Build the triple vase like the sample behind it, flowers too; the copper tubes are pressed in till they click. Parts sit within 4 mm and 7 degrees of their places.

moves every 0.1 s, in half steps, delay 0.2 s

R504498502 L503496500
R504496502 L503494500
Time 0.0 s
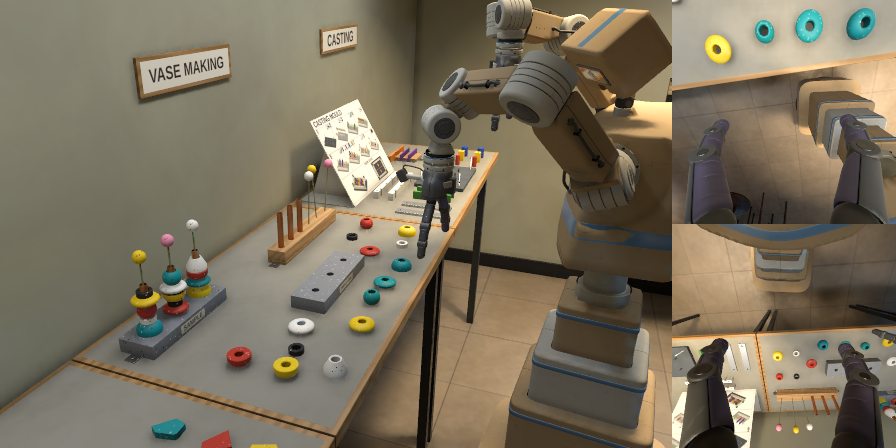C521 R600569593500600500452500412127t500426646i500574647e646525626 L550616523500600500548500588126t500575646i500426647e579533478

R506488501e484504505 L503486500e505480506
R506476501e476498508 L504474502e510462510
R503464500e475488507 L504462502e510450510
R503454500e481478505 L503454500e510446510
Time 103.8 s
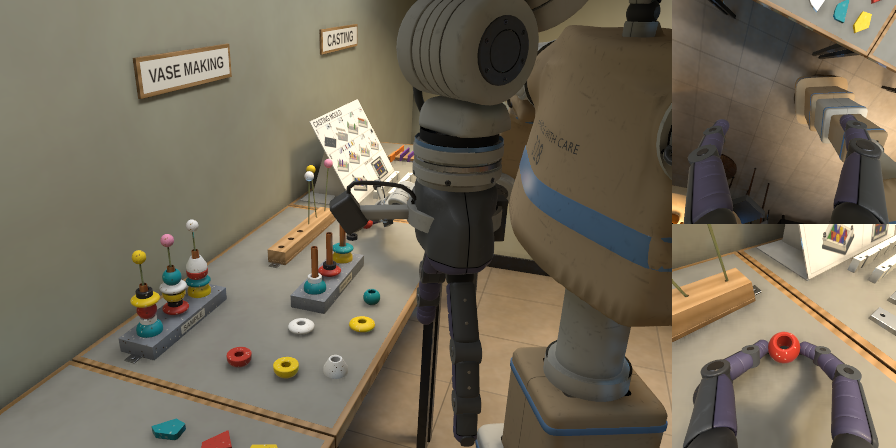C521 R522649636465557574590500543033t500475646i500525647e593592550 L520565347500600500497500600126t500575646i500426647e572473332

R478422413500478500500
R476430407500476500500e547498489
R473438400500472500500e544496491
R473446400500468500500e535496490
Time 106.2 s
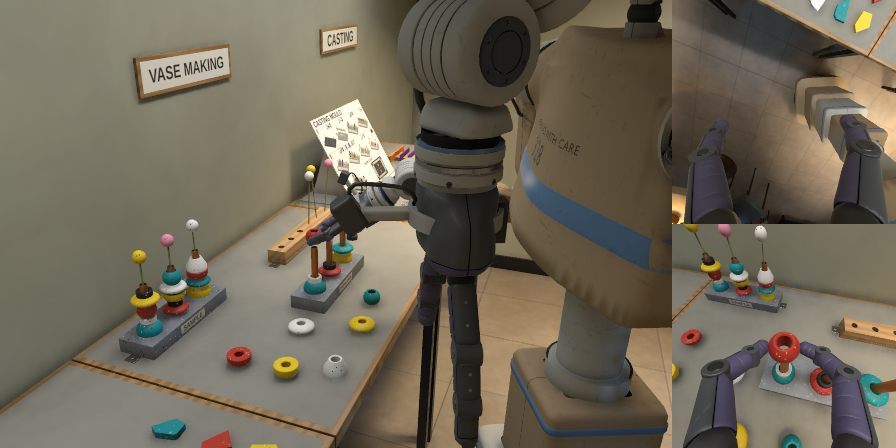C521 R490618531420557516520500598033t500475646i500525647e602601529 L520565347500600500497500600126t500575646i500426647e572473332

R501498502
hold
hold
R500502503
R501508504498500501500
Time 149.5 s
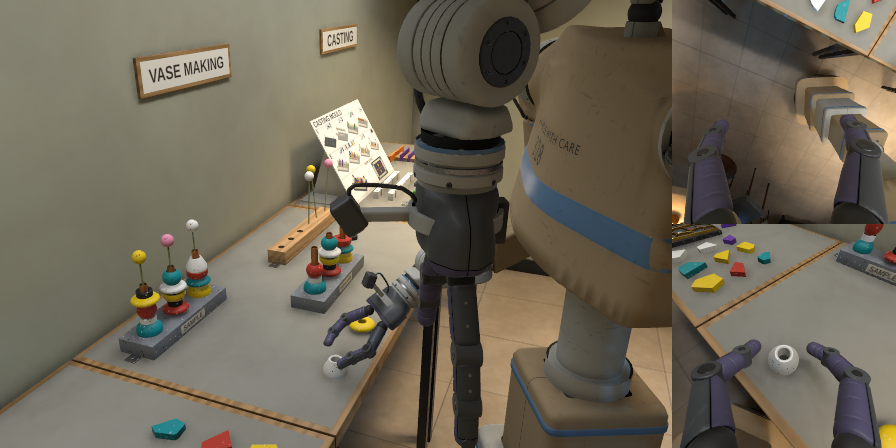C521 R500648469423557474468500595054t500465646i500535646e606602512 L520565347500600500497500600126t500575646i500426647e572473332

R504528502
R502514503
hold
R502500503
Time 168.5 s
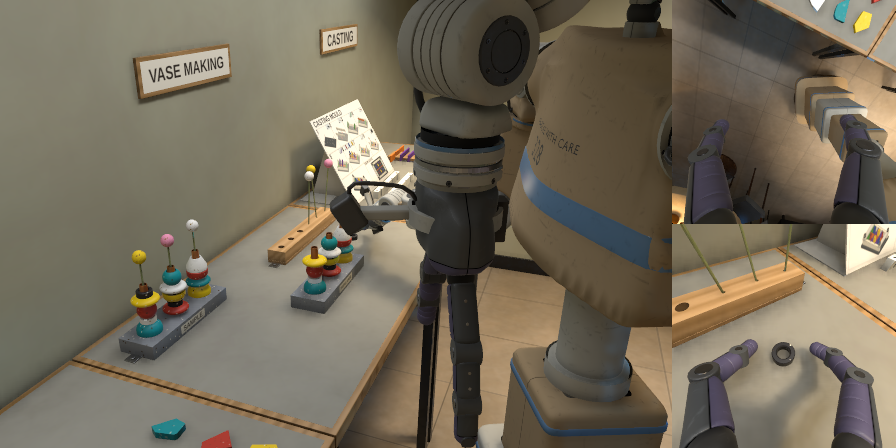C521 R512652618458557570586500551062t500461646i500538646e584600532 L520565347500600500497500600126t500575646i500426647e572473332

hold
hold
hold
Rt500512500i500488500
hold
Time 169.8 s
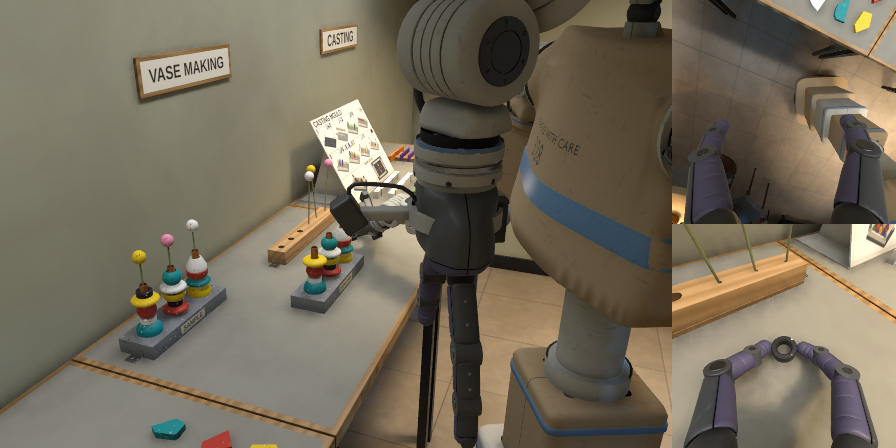C521 R512654618458557570586500551027t500478646i500521646e583600532 L520565347500600500497500600126t500575646i500426647e572473332

Ri500490497
hold
R502486496
R499462488
R491434472502494499500t500507498i500491498e524506489
R484416454500486500500t500504499i500495499e535506486
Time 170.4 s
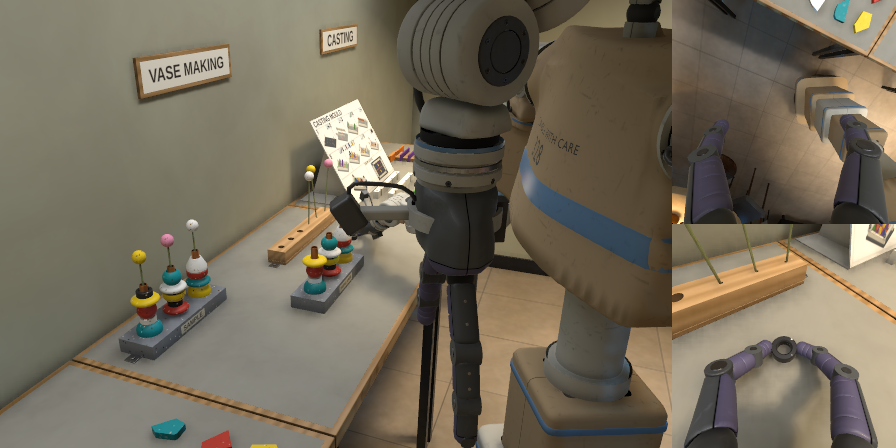C521 R511651617458558570586500551026t500479646i500521646e584601531 L520565347500600500497500600126t500575646i500426647e572473332

R481410436500478500500e538506483
R479412428501474502500i500493498e535504483
R479422420501472502500t500505498i500492497e532504483
R479428415500470500500t500506498i500491497e528502483
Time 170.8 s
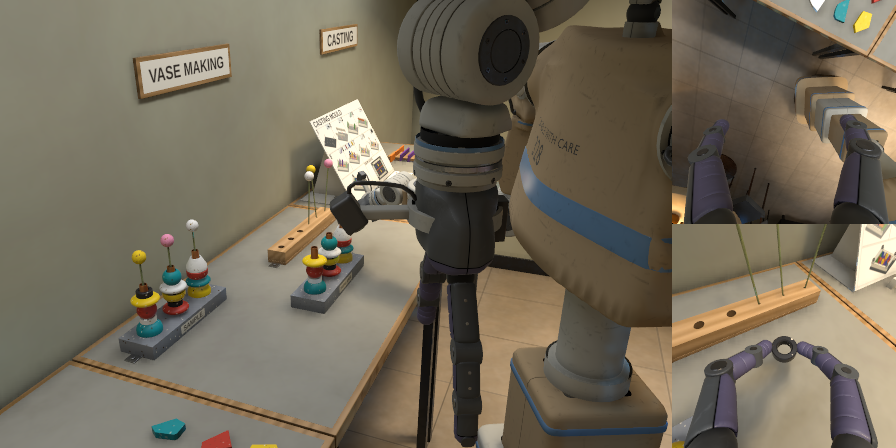C521 R507634604449557564578500562027t500479646i500522647e592602527 L520565347500600500497500600126t500575646i500426647e572473332

R477438409500468500500t500507498i500490497e523502484
R477444406500466500500t500508498i500489497
R478450403500464500500
R478454400498464501500
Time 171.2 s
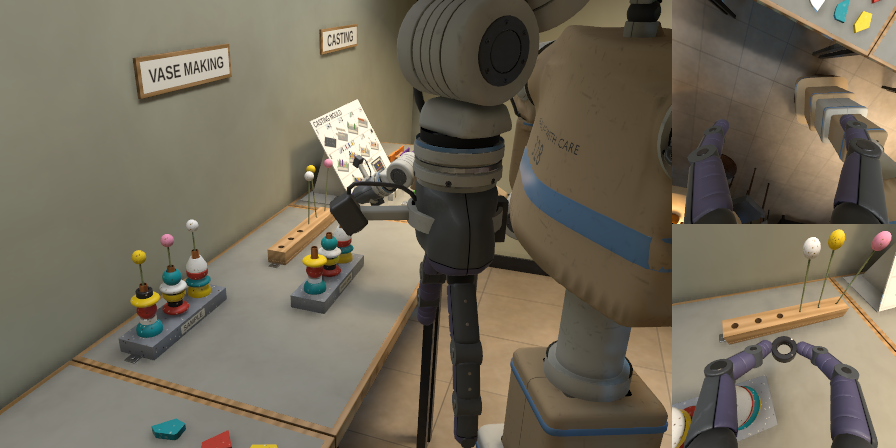C521 R502621585436557551563499578027t500479646i500522646e597602523 L520565347500600500497500600126t500575646i500426647e572473332

R477462399498466501500e501502489
R477468396498466501500e499502493
R478476393500468500500e495502491
R477482389500468500500
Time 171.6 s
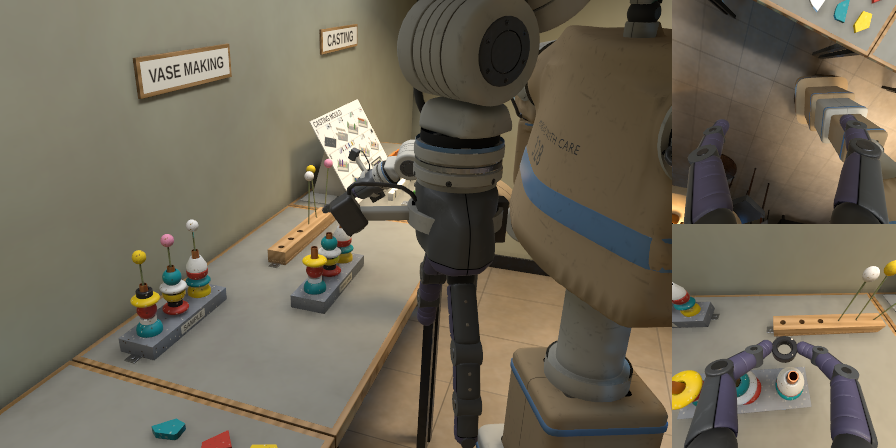C521 R497613564426557535542500591026t500479646i500522646e599603520 L520565347500600500497500600126t500575646i500426647e572473332

R477492389498472501500
R479506395498476501500
R483516409498482501500t500506498i500490497
R488524436498490501500t500503499i500494498
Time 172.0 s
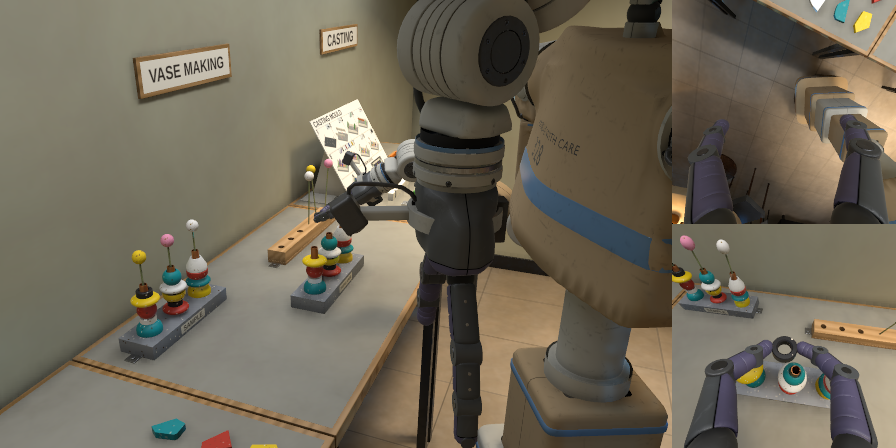C521 R492612542421557520524500597026t500479646i500522646e598603514 L520565347500600500497500600126t500575646i500426647e572473332

R496528462t500502499i500495498
R501524484
R501518494t500503499i500495499
R501512502500500500500
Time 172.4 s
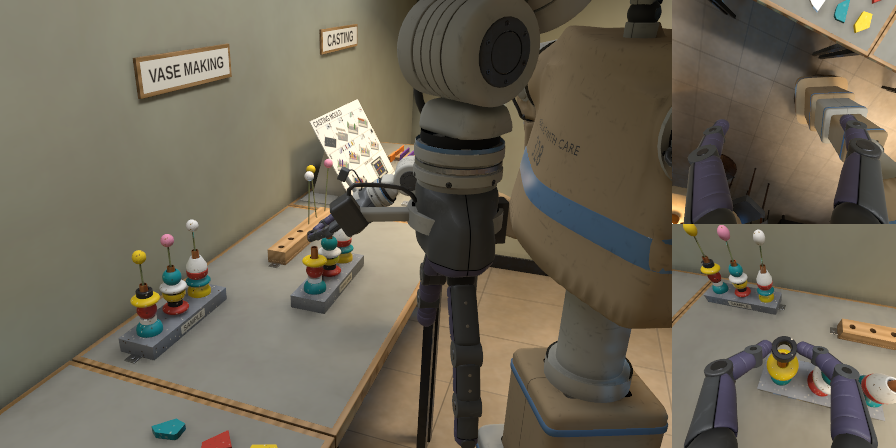C521 R490617532420557516520500598028t500478646i500522646e600603506 L520565347500600500497500600126t500575646i500426647e572473332

R503508500
hold
hold
hold
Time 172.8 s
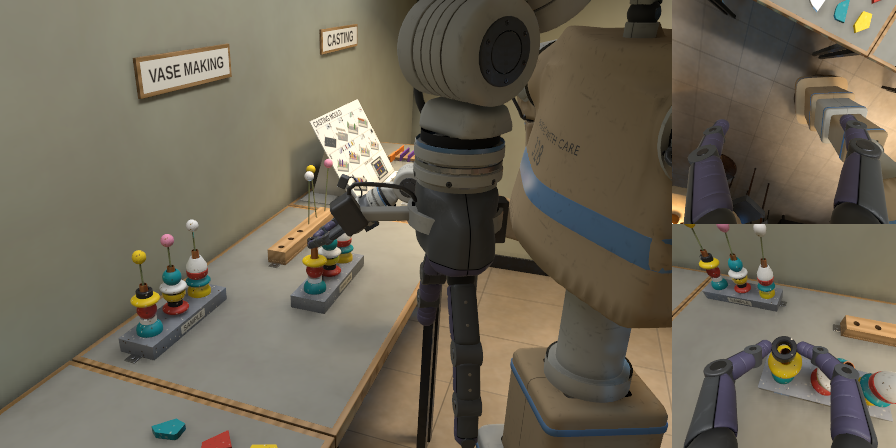C521 R490619531420557516520500598028t500478646i500522647e600603505 L520565347500600500497500600126t500575646i500426647e572473332

hold
hold
R501498504
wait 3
R502502503
R501508504
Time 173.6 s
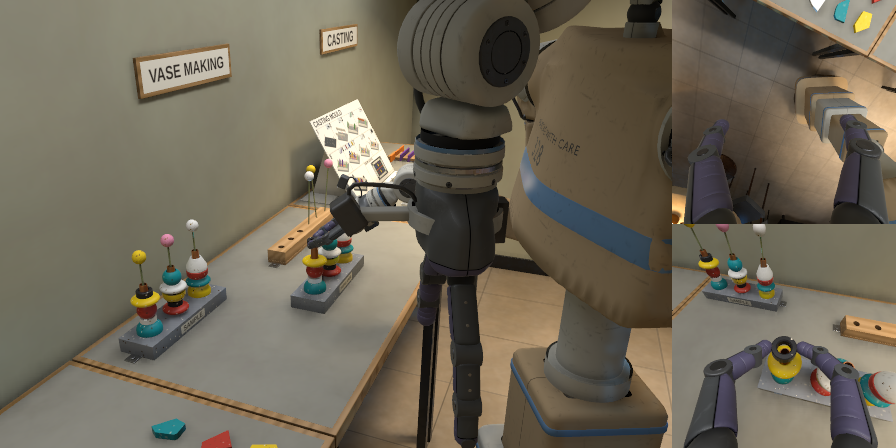C521 R489619532420557516520500598028t500478646i500522647e600603505 L520565347500600500497500600126t500575646i500426647e572473332

R501514504
R502518503
R502522503
R504522502
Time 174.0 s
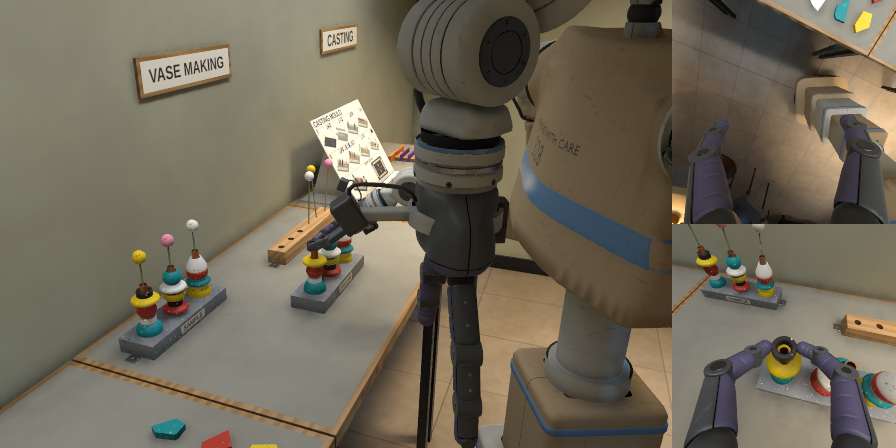C521 R489623532420557516520500598028t500478646i500522647e601603505 L520565347500600500497500600126t500575646i500426647e572473332

R503520500
R503514500
R501506502
hold
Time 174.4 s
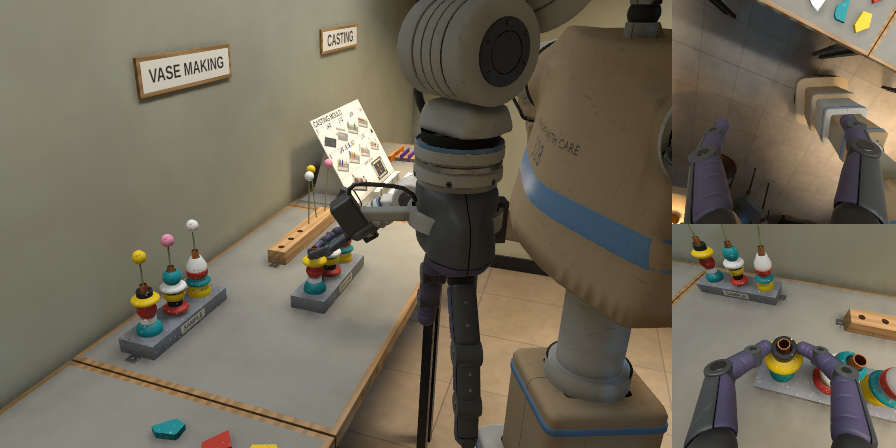C521 R489626532420557516520500598028t500478646i500522647e602603505 L520565347500600500497500600126t500575646i500426647e572473332

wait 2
R501498502t500502499i500497499
R501500502t500501500i500499500
R501498502t500498500i500502500
R503492500t500495500i500504500
R503484500t500495500i500505500
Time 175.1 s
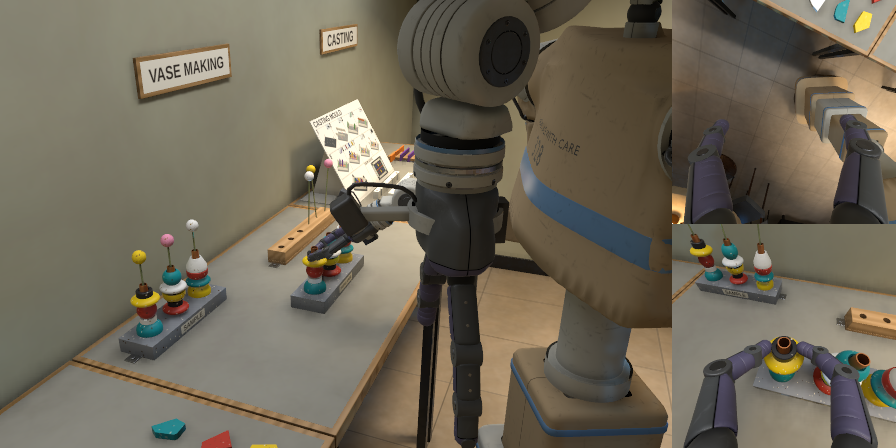C521 R489627532420557516520500598029t500478646i500522647e601603505 L520565347500600500497500600126t500575646i500426647e572473332

R503478500501500502500
R500474503503500508500
R498470504504500515500t500499500
R498466504503500523500
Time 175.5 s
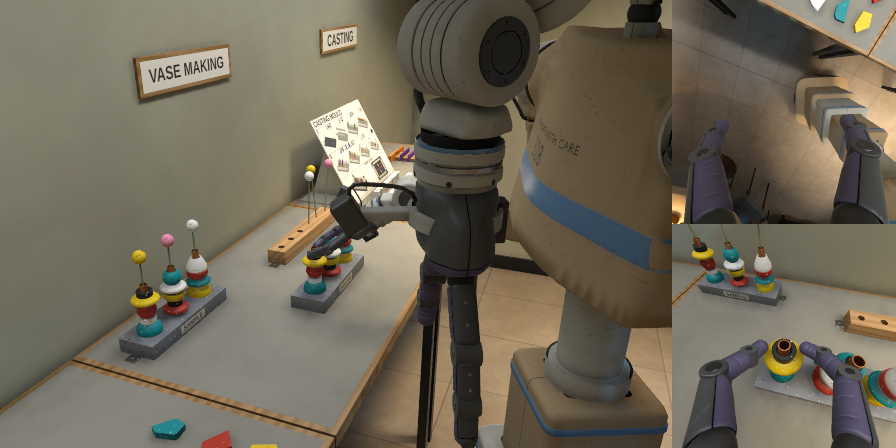C521 R489624532419556516520500598038t500473646i500527647e602603505 L520565347500600500497500600126t500575646i500426647e572473332

R495464504504500528500
R495468504504500525500
R495472504502500516500
R498484504502500509500
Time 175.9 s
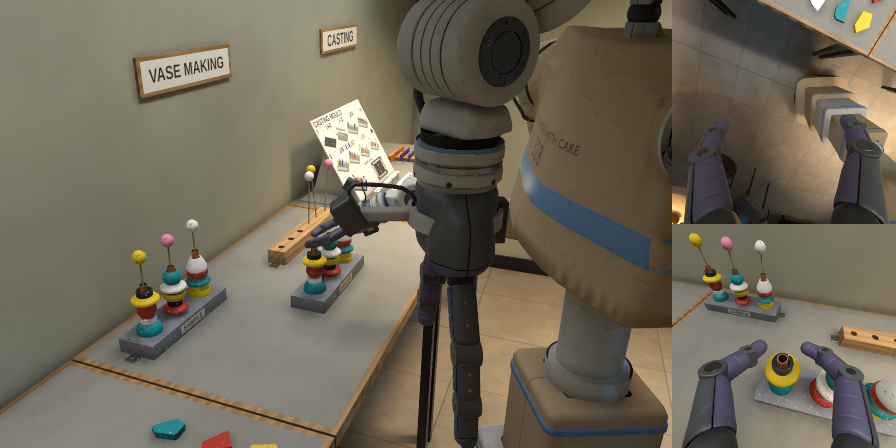C521 R488617533411542518520500598039t500472646i500527647e605602504 L520565347500600500497500600126t500575646i500426647e572473332

hold
R501498502
hold
hold
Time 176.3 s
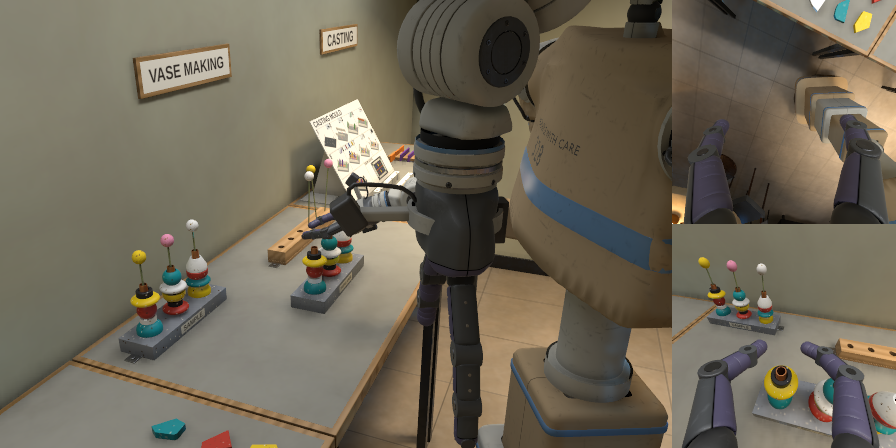C521 R487614533409537518520500598039t500472646i500528647e605602505 L520565347500600500497500600126t500575646i500426647e572473332

B496495500
B489486500
B481477500
B474469500
B469462500
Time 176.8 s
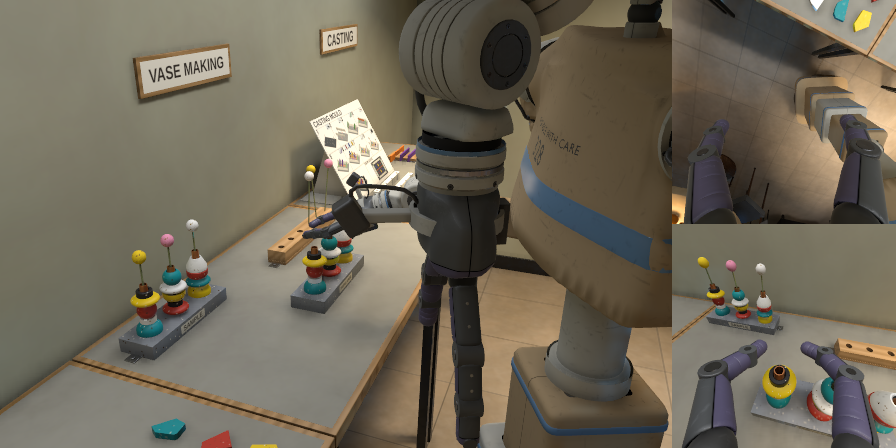C521 R489614536409537519520499598039t500472646i500528647e610602510 L522565350500600501497499600126t500575646i500426647e576473337

B467458500
B466457500
B466458500
B470462500
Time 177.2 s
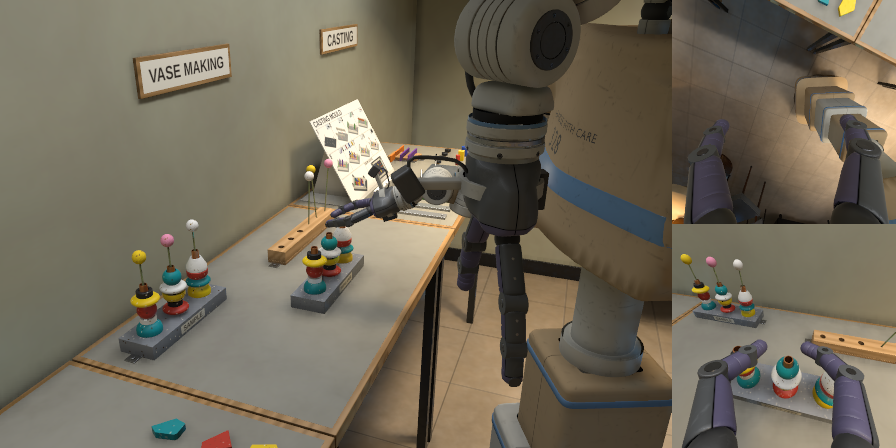C521 R504614555409537518520500598039t500472646i500528647e622602527 L537564369500600500497500600126t500575646i500426647e589473354

B474468500
B482477499
B489487499
hold
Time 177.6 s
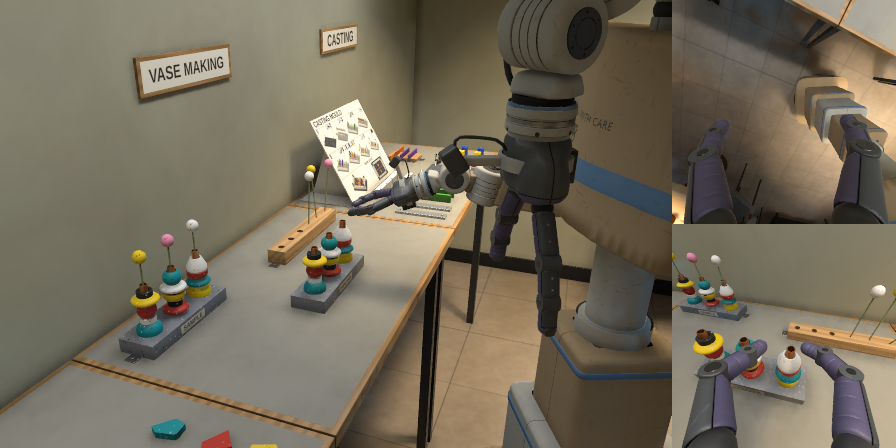C521 R515614570409537518520500598039t500472646i500528647e632602540 L548564384500600500497500600126t500575646i500426647e599473368

hold
hold
hold
hold
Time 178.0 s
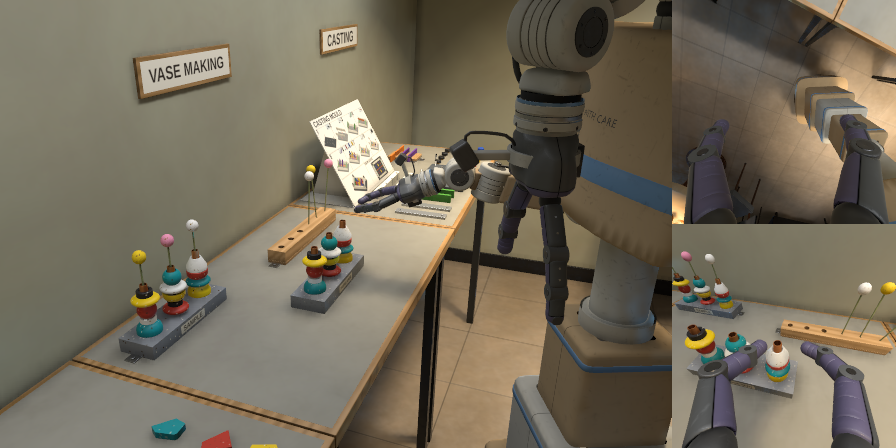C521 R515614570409537519520500598039t500472646i500528647e633602541 L548565383500600500497500600126t500575646i500426647e600473369

hold
hold
hold
R495494526i500499500
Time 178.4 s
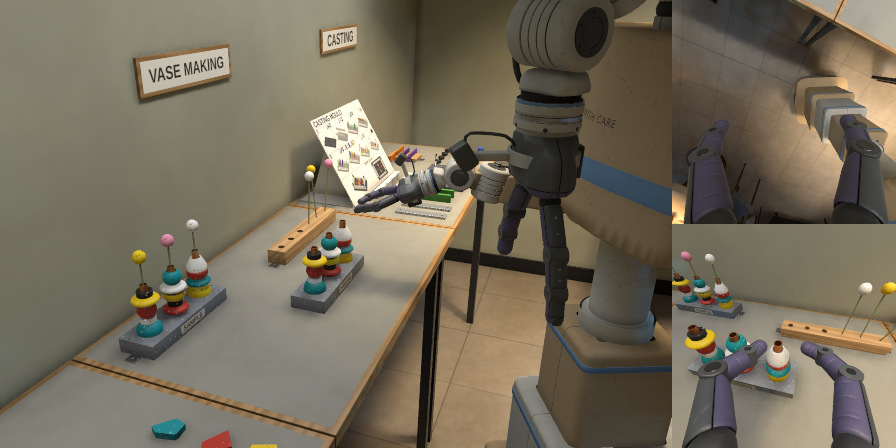C521 R516614570409537519520500598039t500472646i500528647e634602541 L548565384500600500498500600126t500575646i500426647e600473369

R490492556500500503500t500504499i500494499
R486490587501498504500t500501500i500499500
R486490602501498507500t500504499i500495499
R486492612502498509500t500500501i500501500
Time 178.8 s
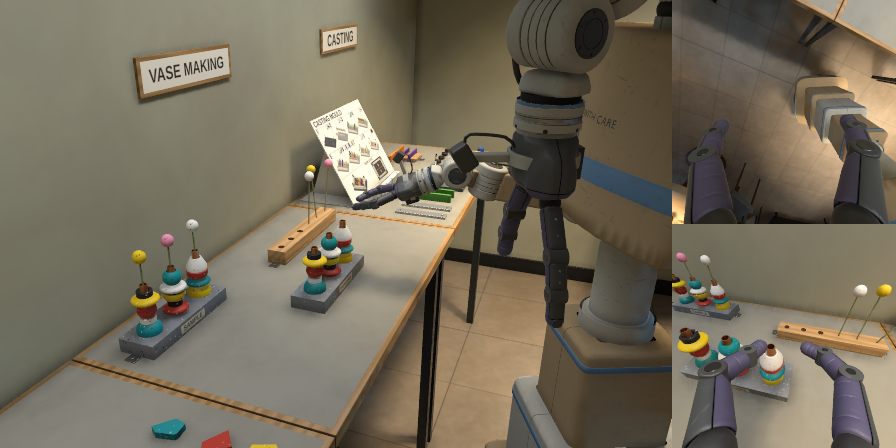C521 R513613580408536518520500598034t500474646i500524646e632603551 L548565384500600500498500600126t500575646i500426647e600473369

R486494612502500509500
R485494611500500510500
R482496610501498512500
R476498610503498510500
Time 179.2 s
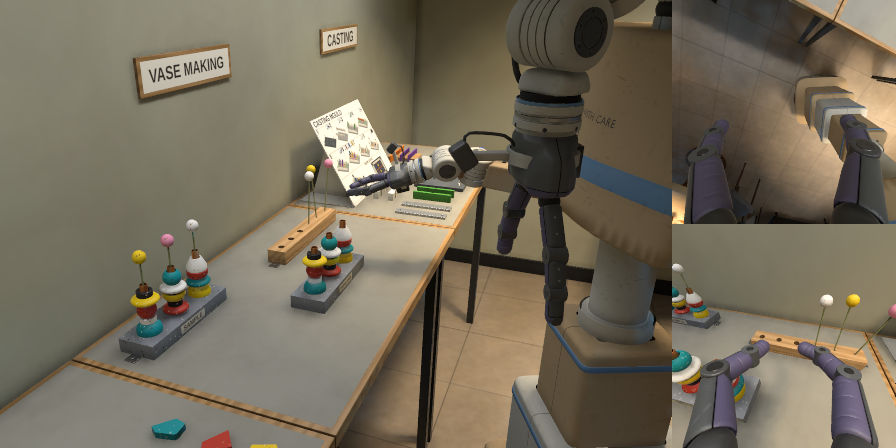C521 R511612600407531518519500598034t500474646i500525646e628600569 L548565384500600500498500600126t500575646i500426647e600473369

R470498607502500509500
R461498599501500507500
R454498581502500506500
R455498560
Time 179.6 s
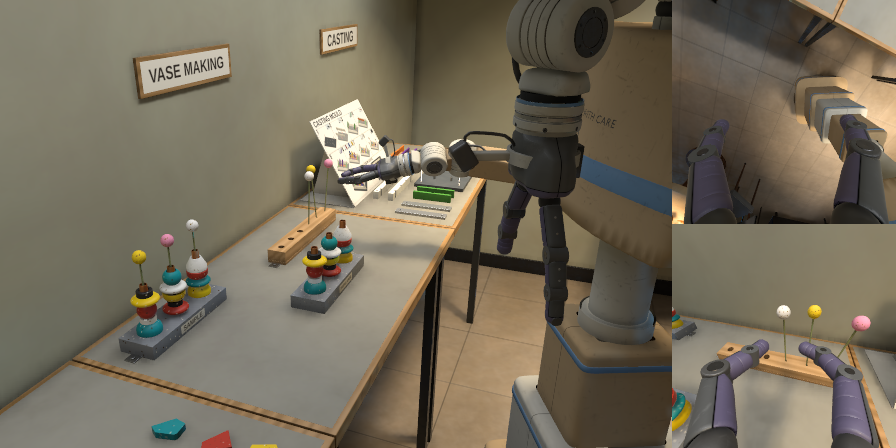C521 R505612623404523517518500598035t500474647i500525646e618595583 L548565384500600500498500600126t500575646i500426647e600473369

R462498539501500502500
R474498518
R481496508
R486498501
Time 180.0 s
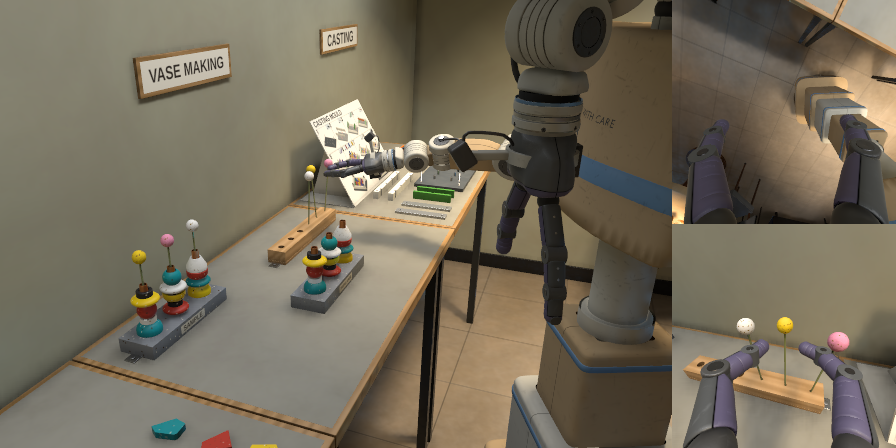C521 R495612635404520517517500599035t500474647i500525646e607589590 L548565384500600500498500600126t500575646i500426647e600473369

R492496499
R497498500
hold
hold
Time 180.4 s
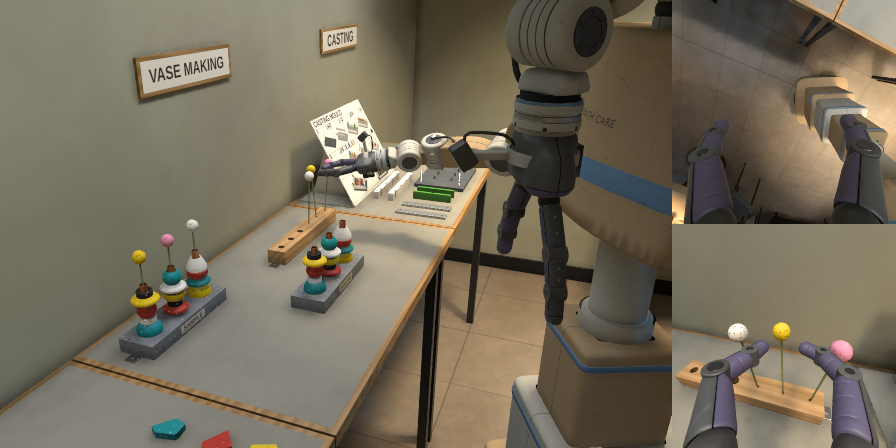C521 R493612635404521517517500599035t500474647i500525646e604588590 L548565384500600500498500600126t500575646i500426647e600473369

hold
hold
R503496498
R504496495
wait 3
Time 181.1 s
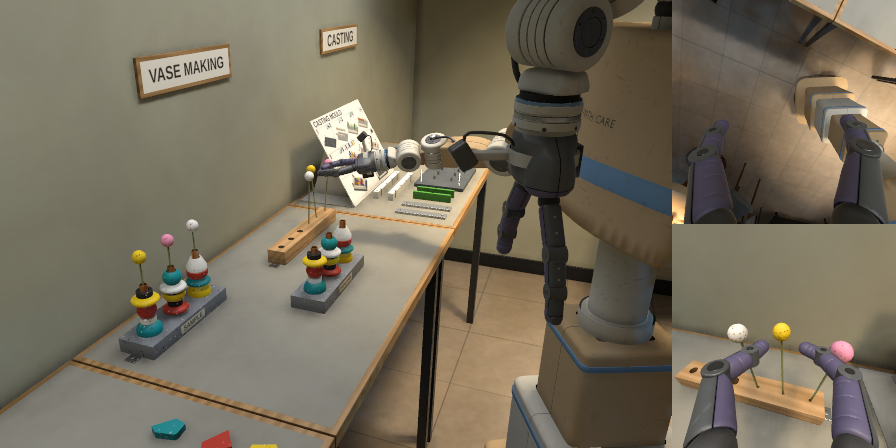C521 R493612635404521517517500598035t500474647i500525646e605589590 L548565384500600500498500600126t500575646i500426647e600473369

R483494498
R465494497
R464494500
R474496502
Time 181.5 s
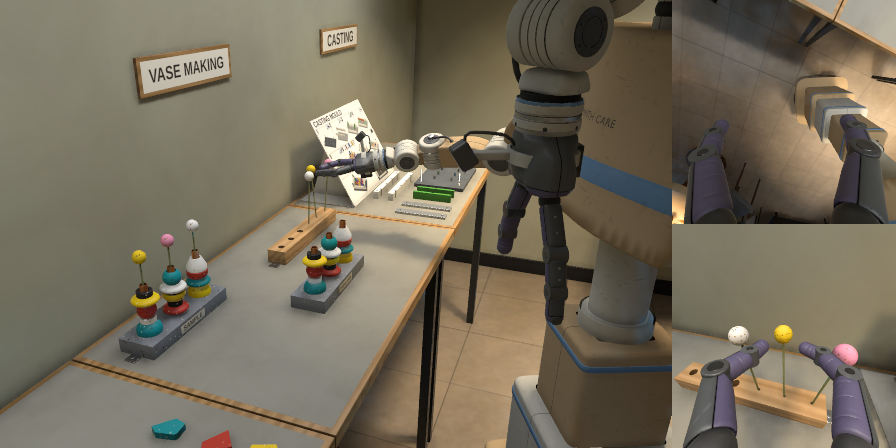C521 R488612635404521517517500599035t500474647i500525646e601587590 L548565384500600500498500600126t500575646i500426647e600473369

R488494501
hold
R503496498
hold
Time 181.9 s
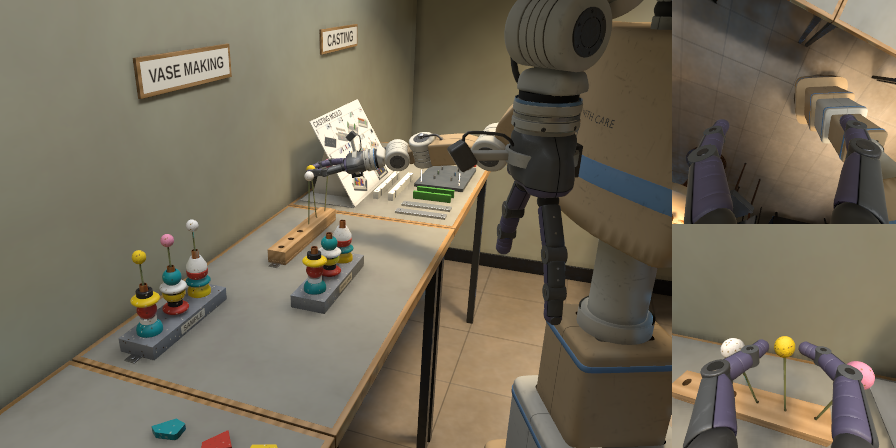C521 R485612635404521517517500598035t500474647i500525646e597585590 L548564384500600500498500600126t500575646i500426647e600473369

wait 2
Rt500511499i500489500
Rt500504499i500496500
Rt500505499
Ri500499500
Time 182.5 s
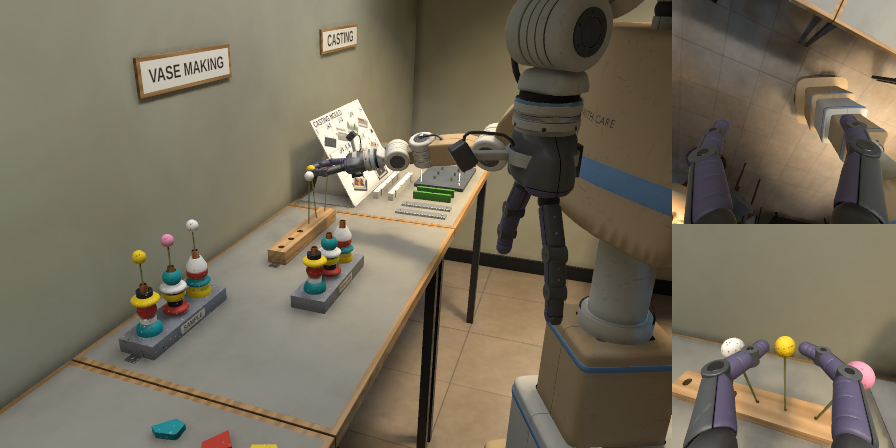C521 R485612635404521517517500598026t500479646i500521646e597585590 L548565384500600500498500600126t500575646i500426647e600473369

Rt500505499i500494498
hold
hold
hold
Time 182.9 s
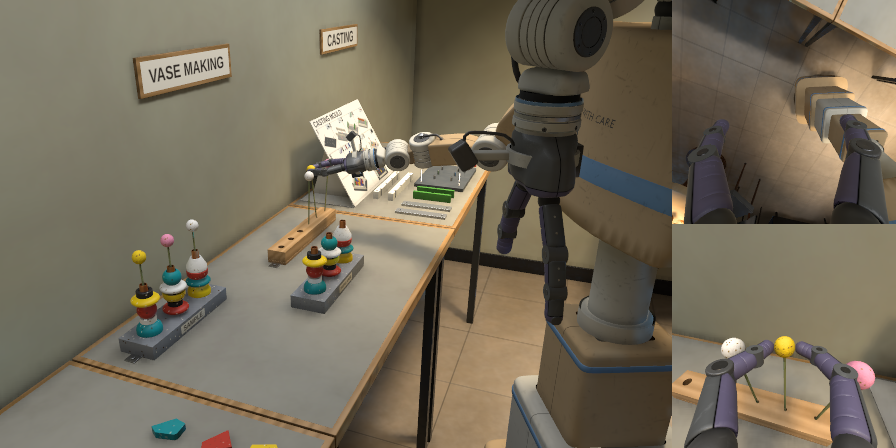C521 R485612635404521517517500598022t500481645i500520646e597585590 L548565384500600500498500600126t500575646i500426647e600473369

R512494503496500508500i500495499
R519486505494500515500
R516466505
R510444500498500504500
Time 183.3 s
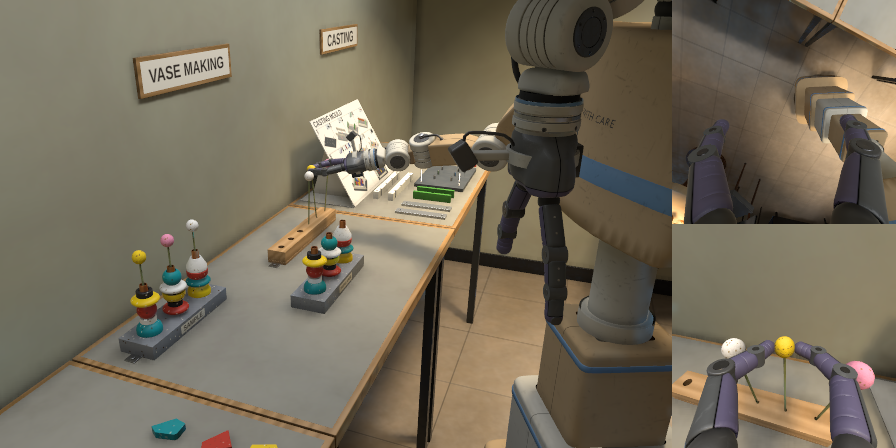C521 R486612636403518517517502598021t500482646i500519646e598586590 L548565384500600500498500600126t500575646i500426647e600473369

R515432486
R521432468
R527430446501498502500e541520488
R528430425501494502500e541522484
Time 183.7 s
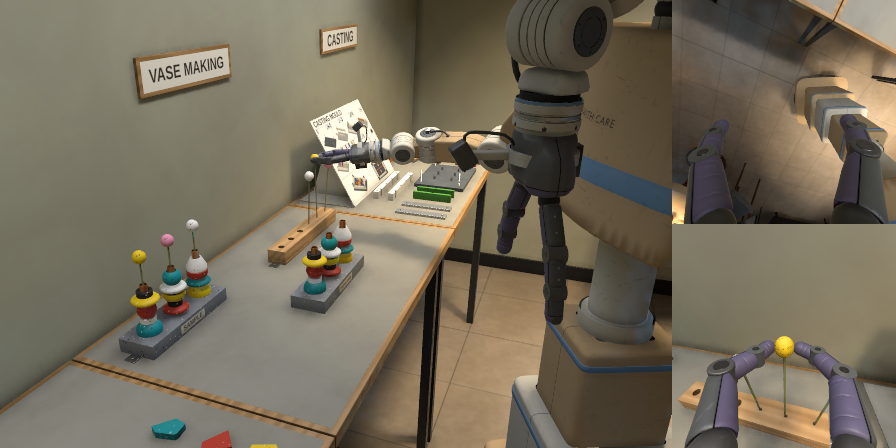C521 R490599634403515516517504598021t500482646i500519646e603588589 L548565384500600500498500600126t500575646i500426647e600473369

R522436412498492501500e530520479
R517440405498490501500
R513444399501490502500
R509452397501488502500
